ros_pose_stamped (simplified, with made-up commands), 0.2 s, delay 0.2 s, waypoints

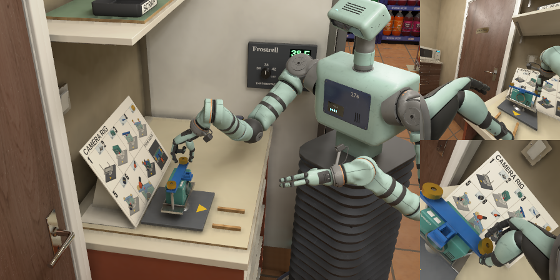R 601 -234 162, 0 -1 -100, 66 -76 0, 19, tips 6 19 105, 20 62 106, 6 37 60. L 434 88 183, 26 -86 -45, -95 -16 -25, 81, tips 13 10 103, 18 -89 104, 3 -89 105. Base. Camera 1340 871 952, -54 -70 -48, -79 61 -1
right_pose: {position: {x: 0.6010, y: -0.2342, z: 0.1618}, orientation: {x: 0.937, y: 0.350, z: -0.003, w: 0.002}}
right_gripper: {position: 0.0185}
right_thumb: {thumb_x: 0.0059, thumb_y: 0.0185, thumb_z: 0.1051}
right_index: {index_x: 0.0195, index_y: 0.0621, index_z: 0.1056}
right_middle: {middle_x: 0.0057, middle_y: 0.0372, middle_z: 0.0600}
left_pose: {position: {x: 0.4338, y: 0.0883, z: 0.1828}, orientation: {x: 0.606, y: -0.597, z: 0.463, w: 0.250}}
left_gripper: {position: 0.0806}
left_thumb: {thumb_x: 0.0127, thumb_y: 0.0103, thumb_z: 0.1033}
left_index: {index_x: 0.0178, index_y: -0.0890, index_z: 0.1043}
left_middle: {middle_x: 0.0034, middle_y: -0.0895, middle_z: 0.1053}
base: {forward: 0.0000, left: 0.0000, turn_left: 0.000}

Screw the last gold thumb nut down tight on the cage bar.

right_pose: {position: {x: 0.6010, y: -0.2345, z: 0.1625}, orientation: {x: 0.937, y: 0.350, z: -0.003, w: 0.002}}
right_gripper: {position: 0.0000}
right_thumb: {thumb_x: 0.0020, thumb_y: 0.0334, thumb_z: 0.1045}
right_index: {index_x: 0.0243, index_y: 0.0476, index_z: 0.1039}
right_middle: {middle_x: 0.0057, middle_y: 0.0372, middle_z: 0.0601}
left_pose: {position: {x: 0.4339, y: 0.0879, z: 0.1828}, orientation: {x: 0.605, y: -0.597, z: 0.463, w: 0.250}}
base: {forward: 0.0000, left: 0.0000, turn_left: -0.001}
